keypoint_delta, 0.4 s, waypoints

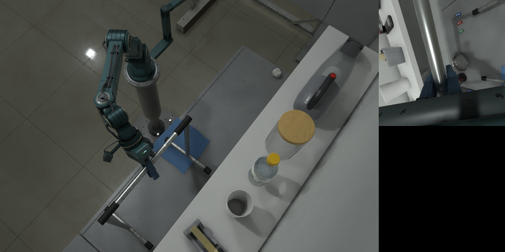R -113 1025 234, 43 68 -59, -55 72 43, 19. Camera 2313, 0 93 36, 100 0 0

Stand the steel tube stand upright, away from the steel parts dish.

R451512442488512505509486489
